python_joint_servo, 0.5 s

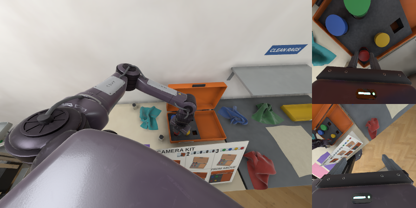R joints 3 146 16 107 -84 58 118, 379 -345 537, 0 0 -100, 0 -100 0, 110. L joints 73 22 -103 95 -72 -18 152, 401 50 74, 0 0 -100, -17 -99 0, 33. Torso joints 833. Base. Head 32 54. Camera 117 36 733, 49 31 -81, 52 -85 0
right.servo_j([0.048, 2.547, 0.281, 1.875, -1.463, 1.016, 2.061])
right.gripper.move(0.110)
left.servo_j([1.276, 0.383, -1.796, 1.659, -1.253, -0.306, 2.661])
left.gripper.move(0.033)
torso.move(0.833)
base.move(0.000, 0.000, 0.000)
head.move(0.550, 0.949)

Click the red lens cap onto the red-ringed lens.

left.servo_j([1.272, 0.388, -1.799, 1.658, -1.248, -0.309, 2.655])
left.gripper.move(0.020)
head.move(0.548, 0.948)
